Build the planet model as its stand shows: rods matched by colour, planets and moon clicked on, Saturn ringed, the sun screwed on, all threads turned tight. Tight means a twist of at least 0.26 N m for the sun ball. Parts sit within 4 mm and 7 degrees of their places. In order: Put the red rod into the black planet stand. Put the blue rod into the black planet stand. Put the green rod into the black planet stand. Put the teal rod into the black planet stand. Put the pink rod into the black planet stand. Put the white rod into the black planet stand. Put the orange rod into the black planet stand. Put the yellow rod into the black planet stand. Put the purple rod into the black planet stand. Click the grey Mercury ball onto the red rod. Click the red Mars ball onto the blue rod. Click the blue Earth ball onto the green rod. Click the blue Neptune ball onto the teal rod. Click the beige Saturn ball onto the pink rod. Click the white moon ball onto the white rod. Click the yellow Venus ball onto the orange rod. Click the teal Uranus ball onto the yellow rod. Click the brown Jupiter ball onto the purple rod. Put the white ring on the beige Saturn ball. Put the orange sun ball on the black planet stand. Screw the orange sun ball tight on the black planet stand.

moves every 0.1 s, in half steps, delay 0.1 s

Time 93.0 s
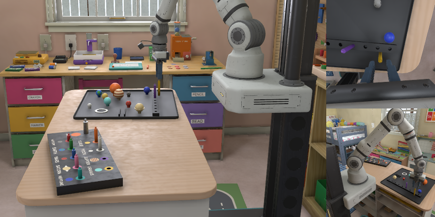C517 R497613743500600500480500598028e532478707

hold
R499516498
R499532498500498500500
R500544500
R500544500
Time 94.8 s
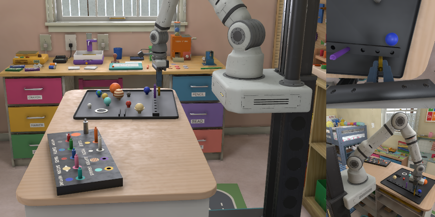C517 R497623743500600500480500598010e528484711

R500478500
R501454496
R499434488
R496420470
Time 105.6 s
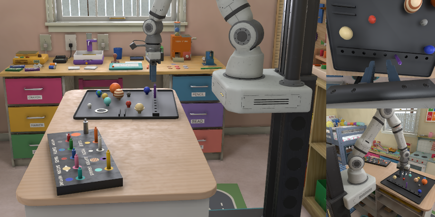C517 R491609712500600499480501598027e530469687

R509518564
R504520538
R501518520
R500512508
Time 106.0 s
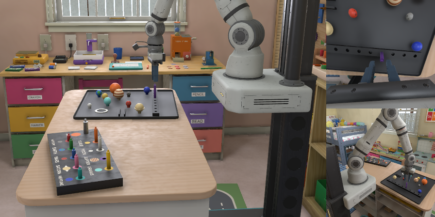C517 R492612719500600500480500598027e529473694

hold
hold
hold
hold
R500516500
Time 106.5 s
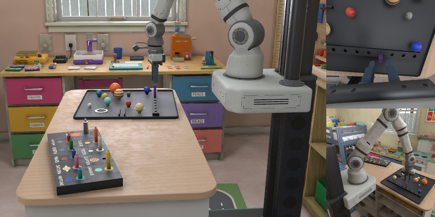C517 R492612720500600500480500598027e529473694

R499532498
R500542500
R500542500
R500532500
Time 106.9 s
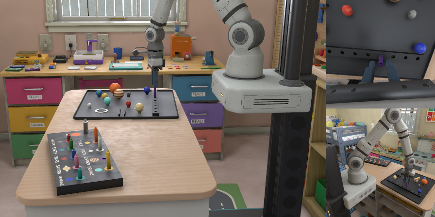C517 R492619720500600500480500598027e524478697

R500520500500498500473
R500510500500500500500
hold
hold
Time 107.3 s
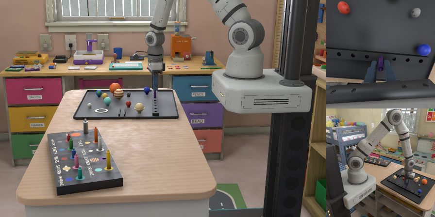C517 R492622720500600500480500598010e523479698

hold
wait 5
R500500500
R500490500
R500478500
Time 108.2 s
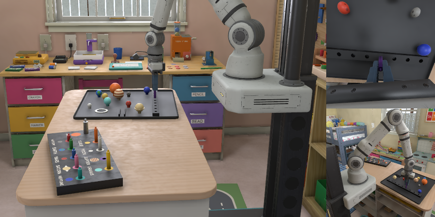C517 R492621720500600500480500598010e523479698

R498462494
R497452482
R492452454
R487460429
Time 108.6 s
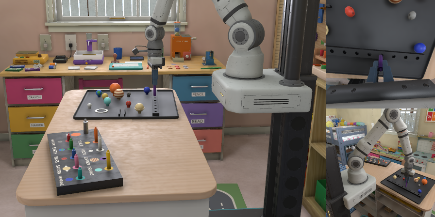C517 R491612715500600500480500598010e528472691

R480472408
R479484398
R478492392
R478498392
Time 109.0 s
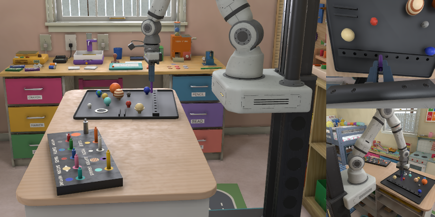C517 R488607697500600500480500598010e529468678

R478500392
R478502392
R480502392
R480502392
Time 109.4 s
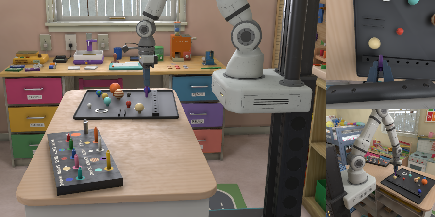C517 R483607675500600501480500598010e526467665

R478502392
R476504393
R477504390
R477502390
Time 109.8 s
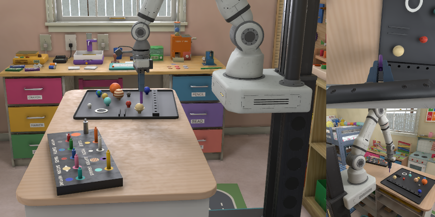C517 R478607649500600500480500598010e524469653

R478500392
R478502392
R478504392
R476502393
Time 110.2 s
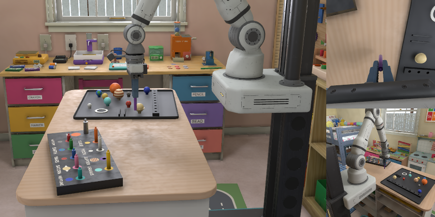C517 R473606629500600500480500598010e523472641

R478502392
R478500392
R478502392
R478502392
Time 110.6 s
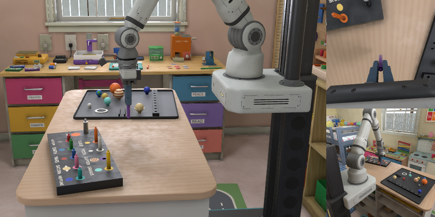C517 R468606603500600500480500598010e521477629

R478502392
R478500394
R480502394
R480502394
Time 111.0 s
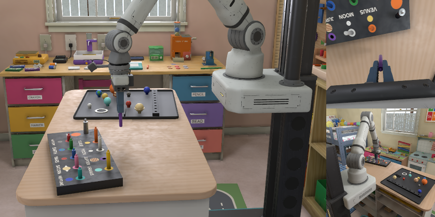C517 R463606580500600500480500598010e519484617

R478504392
R478508394
R479514398
R481518406
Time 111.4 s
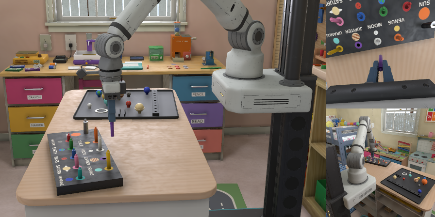C517 R458607557500600500480500598010e517496605

R485524425
R490530447
R494528470
R497522488
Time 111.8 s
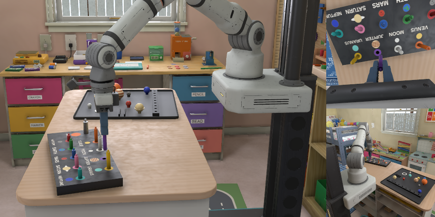C517 R456613545500600500480500598010e515507598

R499512498
hold
R500502500
hold
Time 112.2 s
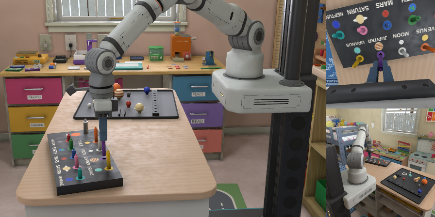C517 R455614545500600500480500598010e514507598

hold
R500508500
R500512500
R500512500
R500510500
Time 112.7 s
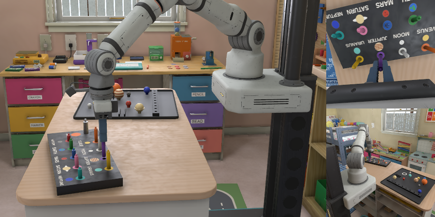C517 R455615545500600500480500598010e514509598

R502510501
R502510499
R500512500
R500516500
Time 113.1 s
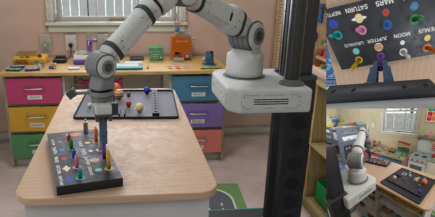C517 R456617545500600500480500598010e514509597

R500522500
R500526500
R500532500
R500538500
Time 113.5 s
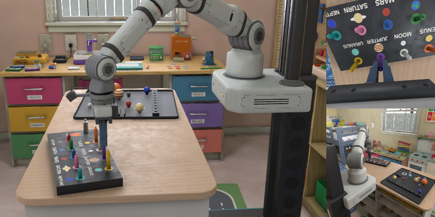C517 R456619545500600500480500598010e513511597

R500532500
hold
hold
R500512500500500500514
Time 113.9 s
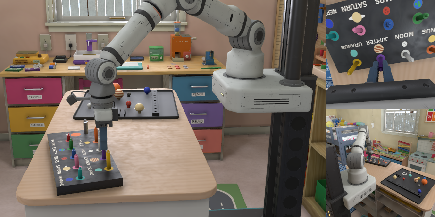C517 R456621545500600500480500598010e513512596

R500504500
R500502500
R500500500
hold
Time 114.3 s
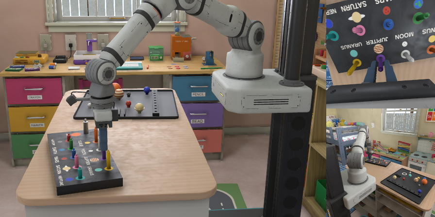C517 R456621545500600500480500598024e513512597

R500498500
R500490500
R501478502
R502462506
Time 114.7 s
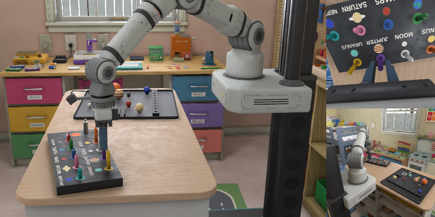C517 R455619545500600500480500598024e514510597

R500452515
R500452539
R502462570500500500513
R502476595
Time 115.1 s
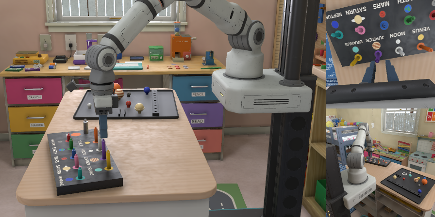C517 R456610551500600500480500598024e515500603

R503490607
R502500611
R502504611
R502508611
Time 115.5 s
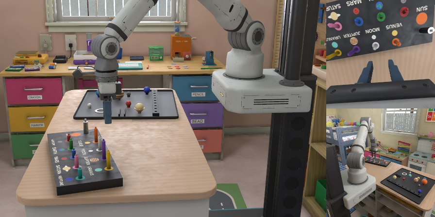C517 R456607573500600499480501598037e515489615

R502510611
R502510611
R502510611
R502508611
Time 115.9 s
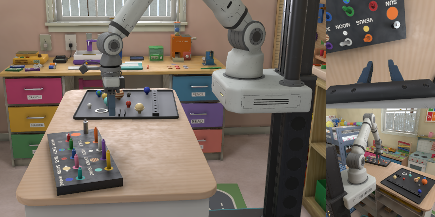C517 R457609597500600499480501598037e514483627

R502510611
R502510611502500499500
R502510611
R502510611
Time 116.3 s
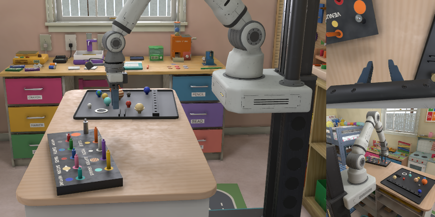C517 R458611624500600500479500598037e513480639

R502510611
R502510611
R502510611
R502510611
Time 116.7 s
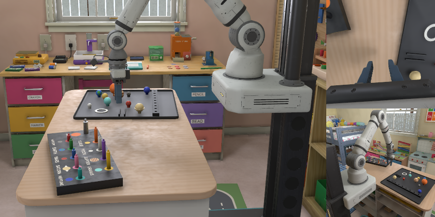C517 R458612644500600499480500598037e512479652

R502510611
R502510611
R502510611
R502510611
